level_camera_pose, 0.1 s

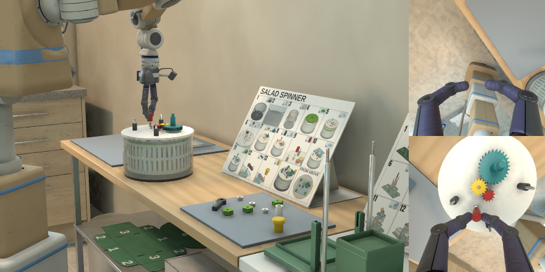R -176 315 1851, -3 100 -2, -26 -3 -97, 13, tips 0 -16 146, 0 14 147. L -516 249 2058, -2 100 -1, 99 2 -12, 26, tips 0 22 130, 0 -21 130. Base. Camera 500, 0 21 98, 100 1 0
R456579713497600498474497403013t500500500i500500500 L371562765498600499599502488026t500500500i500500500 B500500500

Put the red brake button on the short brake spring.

R456579712497600498474497403000t500507497i500490496 L371562765498600499599502488027t500501499
